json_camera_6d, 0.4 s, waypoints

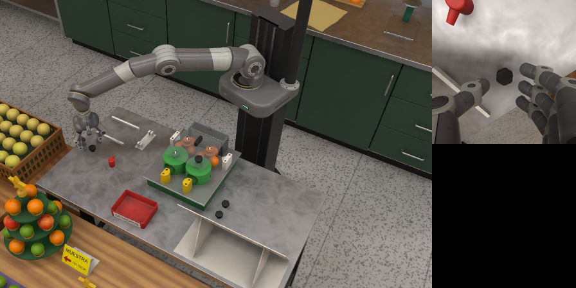R -580 -14 2082, -3 69 72, -95 21 -24, 45, tips 0 -35 176, 30 32 178, 0 33 179, -30 32 178. Base. Camera 1572, 4 -69 -72
{"arm": {"position": [-0.580, -0.014, 2.082], "rotation": [0.315, 0.690, -0.652, -0.949, 0.208, -0.238], "gripper": 0.045, "thumb": [0.000, -0.035, 0.176], "index": [0.030, 0.032, 0.178], "middle": [0.000, 0.033, 0.179], "ring": [-0.030, 0.032, 0.178]}, "base": [0.000, 0.000, 0.000]}

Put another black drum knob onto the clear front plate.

{"arm": {"position": [-0.581, 0.009, 2.103], "rotation": [0.302, 0.692, -0.656, -0.953, 0.191, -0.237], "gripper": 0.045, "thumb": [0.000, -0.035, 0.176], "index": [0.030, 0.032, 0.178], "middle": [0.000, 0.034, 0.179], "ring": [-0.030, 0.032, 0.178]}, "base": [0.000, 0.000, 0.000]}
